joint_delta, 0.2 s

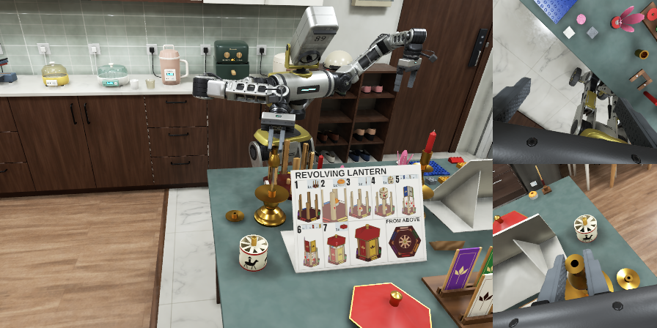R joints 127 70 -118 126 51 -86 -92, 478 -372 281, 67 -44 -60, -55 -83 0, 23. L joints 8 122 18 108 -50 103 -140, 303 364 373, 0 0 -100, 25 -97 0, 110. Torso joints 389. Base. Camera 1336 -893 746, -79 39 -47, 42 90 3

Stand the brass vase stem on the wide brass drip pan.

R497500465509474517527477 B500500500
